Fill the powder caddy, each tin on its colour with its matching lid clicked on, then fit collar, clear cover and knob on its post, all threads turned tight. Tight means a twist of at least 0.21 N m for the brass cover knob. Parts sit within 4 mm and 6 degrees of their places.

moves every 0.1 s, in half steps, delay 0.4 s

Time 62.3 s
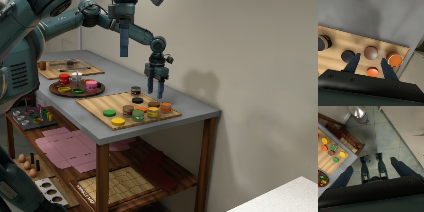C521 R478557494500600499508499400110e445514427 L504626610500600500558500418060e433546613

hold
L498512499
L498524499
L497538501e509506493
L500542500e518500483
L500536500e519496480
L500526500e516496483
L499516502e509496489
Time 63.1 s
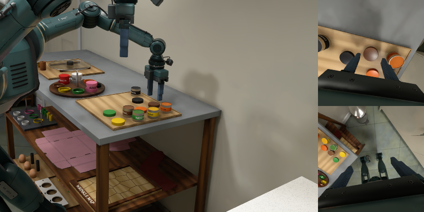C521 R478557494500600499508499400110e446514427 L503629610500600500558500418060e433547613

Le504498495
L500502500
hold
L498502499500500500479
hold
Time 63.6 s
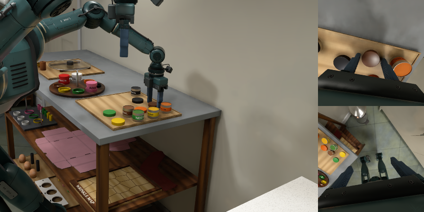C521 R478557494500600499508499400110e446514427 L503637611500600501558500418060e437546609

L500500500
hold
hold
hold
hold
hold
